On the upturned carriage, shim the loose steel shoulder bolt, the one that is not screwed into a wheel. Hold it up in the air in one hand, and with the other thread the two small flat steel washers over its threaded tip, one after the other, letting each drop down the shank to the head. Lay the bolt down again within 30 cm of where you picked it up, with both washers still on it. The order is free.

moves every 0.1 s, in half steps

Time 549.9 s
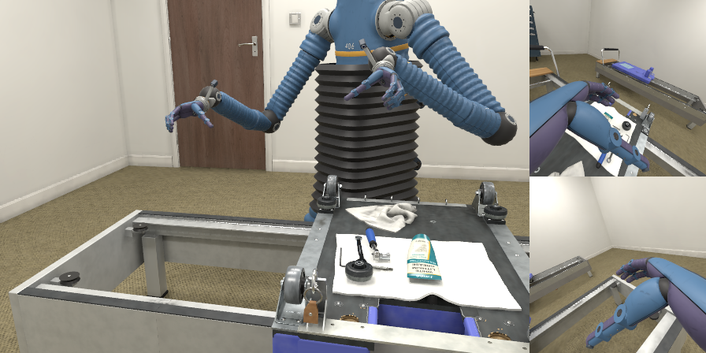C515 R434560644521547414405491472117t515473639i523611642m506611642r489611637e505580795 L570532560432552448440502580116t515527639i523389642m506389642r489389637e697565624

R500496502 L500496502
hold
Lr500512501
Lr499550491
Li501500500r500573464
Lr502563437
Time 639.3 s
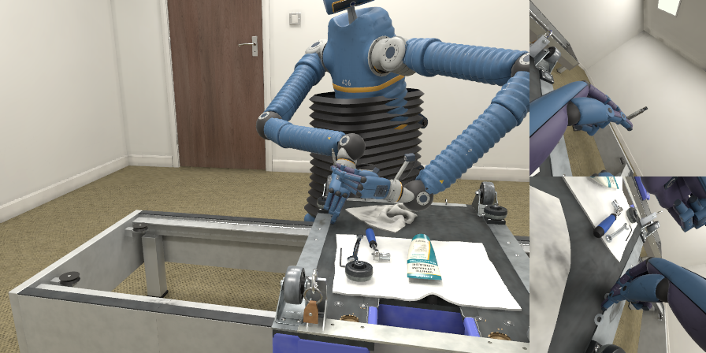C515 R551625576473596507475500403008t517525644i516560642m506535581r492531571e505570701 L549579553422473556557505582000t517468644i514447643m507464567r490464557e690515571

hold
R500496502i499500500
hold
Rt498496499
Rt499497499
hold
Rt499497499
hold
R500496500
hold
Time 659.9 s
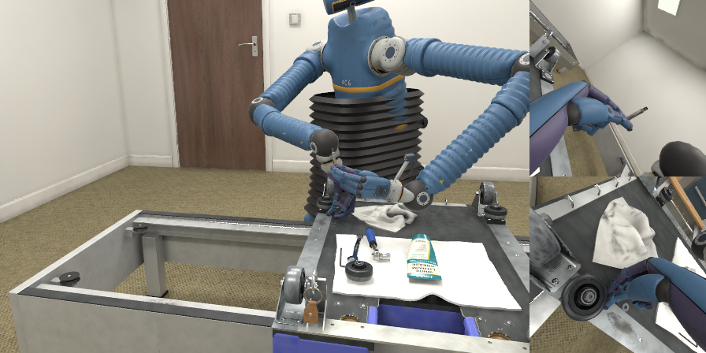C515 R553625587470595508592531476009t515529644i523552642m507552642r492533566e497555697 L549579553422473556557505582000t517468644i514448643m507464567r490464557e690515571

R502488502
R504486500i500498499
R506482498
R506478496e511486485
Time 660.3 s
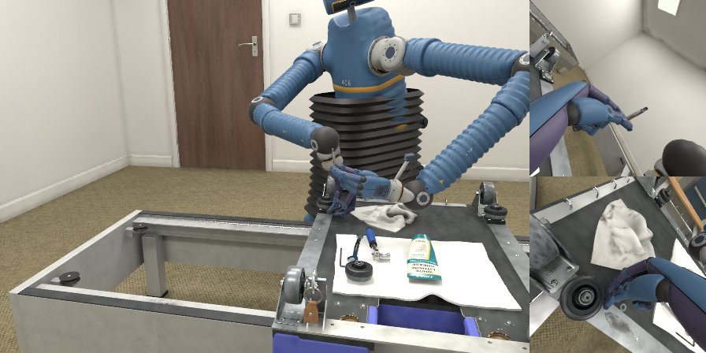C515 R553623587470595508592531476008t515529644i524552642m507552642r492533566e497554697 L549579553422473556557505582000t517468644i514448643m507464567r490464557e690515571

R508474494 Lt498478497
R510470491
R510468491
R508470492
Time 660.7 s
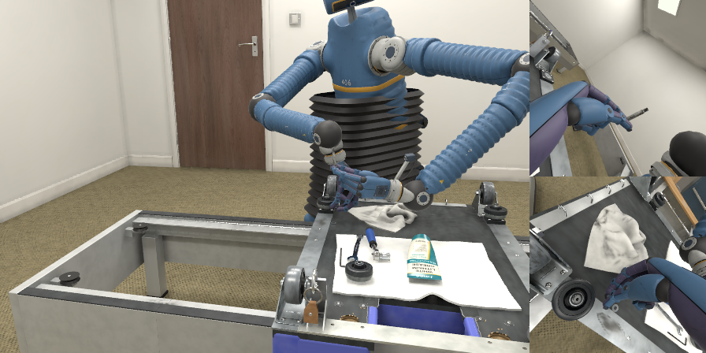C515 R555617585470595508592531476008t515529644i524552642m507552642r492533566e498551694 L549579553422473556557505582000t516468644i514448643m507464566r490464557e690515571

R504480496
hold
hold
hold
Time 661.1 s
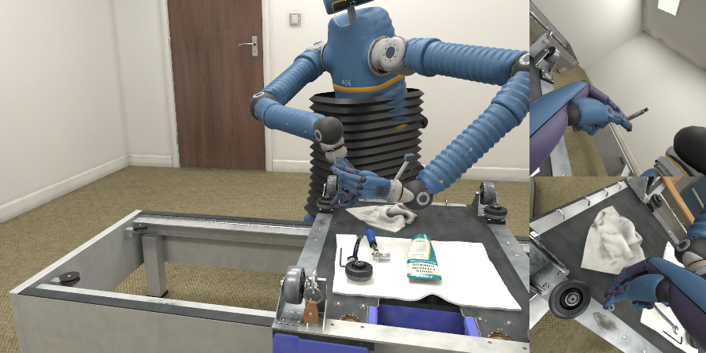C515 R555615584470595508592531476008t515529644i524552642m507552642r492533566e499550694 L549579553422473556557505582000t516468644i514448643m507464566r490464557e690515571

R502490502500504498500
R500480500498510498500
R500468500496516496500
R498458498494520492500
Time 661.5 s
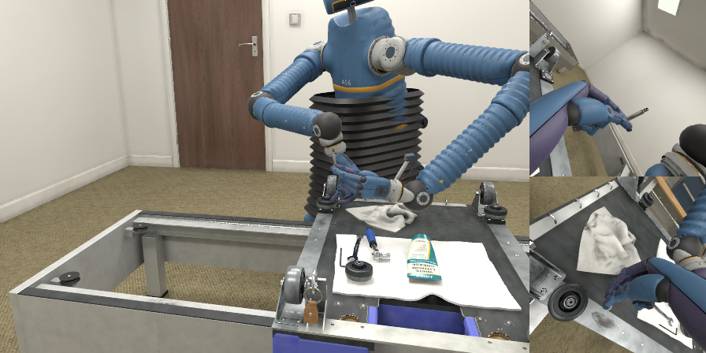C515 R556611584473596508590528467008t515529644i524552642m507552642r492533566e497549695 L549579553422473556557505582000t516468644i514448643m507464566r490464557e690515571

R498448498493526490500 L500496502500500502500
R500440496493532488500e481492511 L500496502502500502500
R498438496491534488500e474480509 L500496502504500504500
R498436496491536488500e467460510 L500498502506500506500
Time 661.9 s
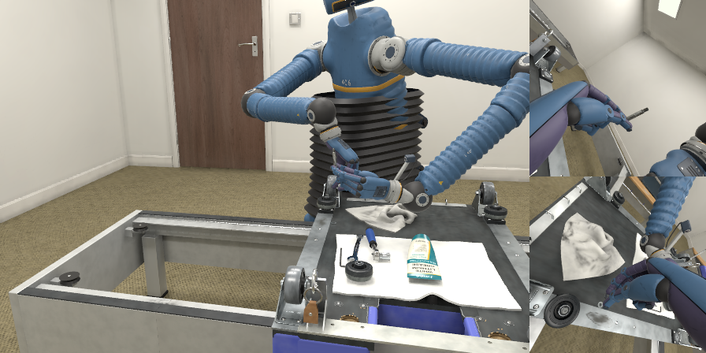C515 R556599582483598508582518445008t515529644i524552642m507552642r492533566e491546698 L549578553422470555557504582000t515468644i514448643m506464566r490464557e689516571

R500436496491536486500e468462510 L500498502506500506500
R498436498491534486500e475474511 L502498502506500506500
R500438498491534488500e472462510 L500498502506500506500
R498436496491534488500e472452508 L500498504504500506500
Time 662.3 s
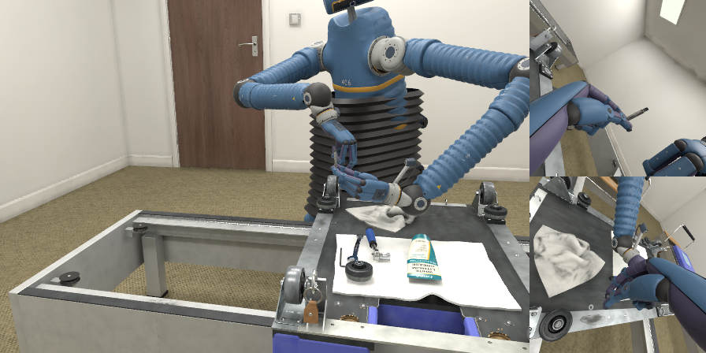C515 R556586581494600504565507425008t515529644i524552642m507552642r492533566e483537701 L549579553424464553557502582000t515468644i514448643m506464566r490464557e689519571

R498438496489534489500e478468509 L500496504504500506500t501478498
R496442496487534491500e483486513 L500496502504500504500
R498444496487534491500e485492511
R498444494485534491500e482470507 L500496502502500502500
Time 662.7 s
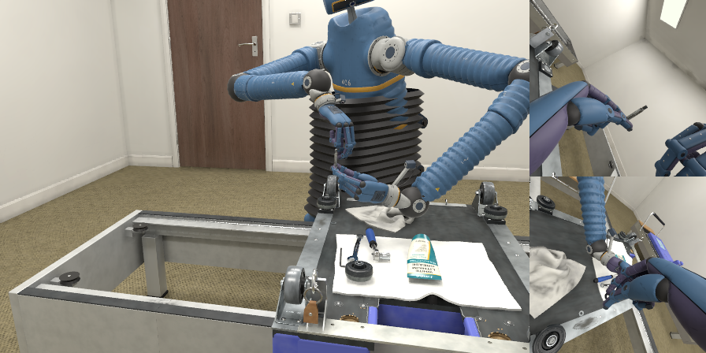C515 R556574579502600496544496410008t515529644i524552642m507552642r492533566e477531705 L549579553424461553556502583000t516468644i514448643m507464566r490464557e688520571

R496444494484534493500e482450505
R498440494484532493500e488462505
R498444494486532493500e496488502
R496448494486534493500e498476496
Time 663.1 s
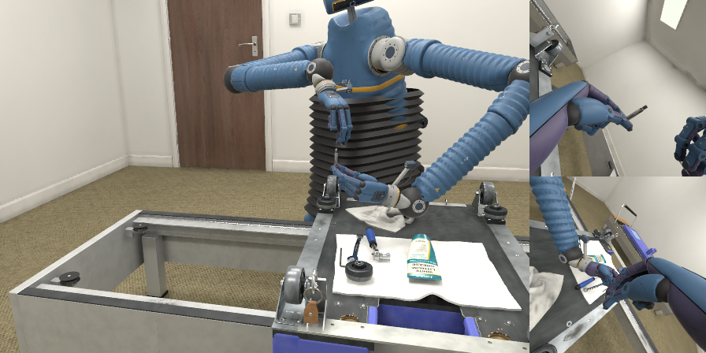C515 R555562577504599484520483403008t515529644i524552642m507552642r492533566e473523707 L549579553425460552556501583000t516468644i514448643m507464566r490464557e688521571

R495448488486534493500e500460492
R495450480486534495500e511470483
R490462463490536497500
R485472445494536498500
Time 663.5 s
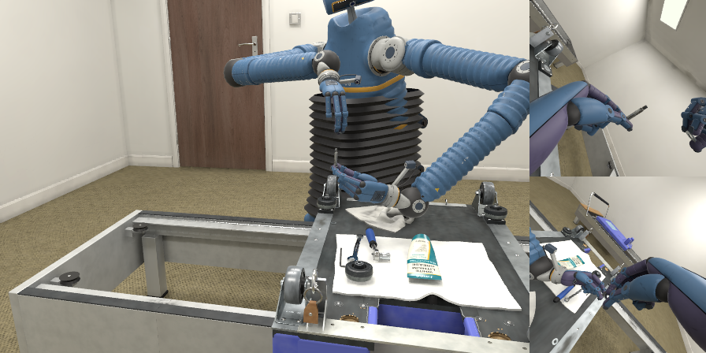C515 R552553569503597474493475404008t515529644i524552642m507552642r492533566e475517704 L549579553425460552556502583000t516468644i514448643m507464566r490464557e688521571

R484484435498534500500
R484494435498530502500
R487510449498520502500
R490522465500510500500e533512474
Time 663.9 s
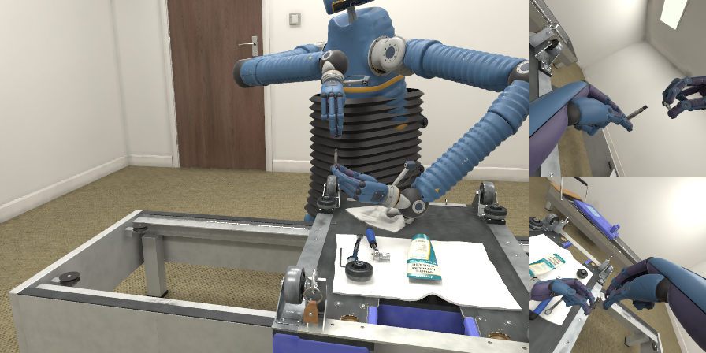C515 R549554557498597474475474407008t515529644i524552642m507552642r492533566e484517696 L549579553425460552556502582000t516468644i514448643m507464566r490464557e688521571

R493524478e523512483
R495516488
R500508496498500502500
hold
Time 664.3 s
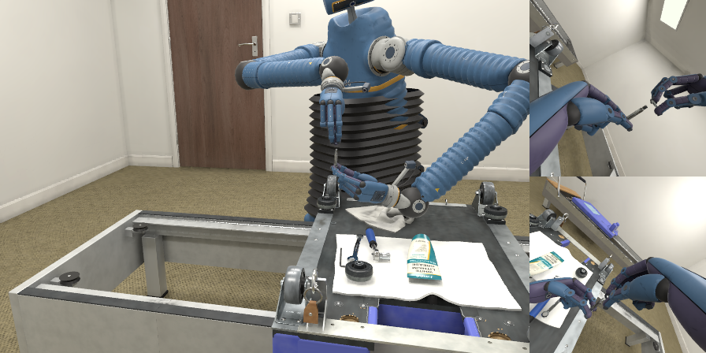C515 R548558554497597474475474407008t515529644i524552642m507552642r492533566e486518694 L549579553425460552556502583000t516468644i514448643m507464566r490464557e688521571

hold
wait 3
L498496502
hold
hold
